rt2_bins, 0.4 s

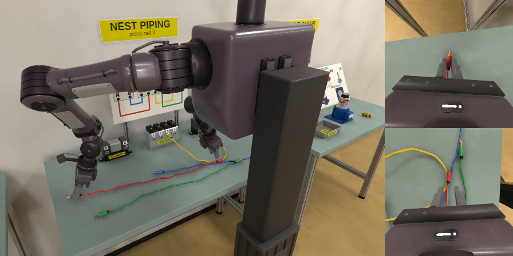R 305 -103 68, 10 -36 -93, -99 0 -10, 27. L 396 469 33, 9 41 -91, 98 -22 0, 12. Base. Camera -472 514 702, 75 -48 -46, -54 -84 1

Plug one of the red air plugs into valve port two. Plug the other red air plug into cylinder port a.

0 131 183 124 120 141 118 192 121 187 129 129 128 139 255 128 128 128
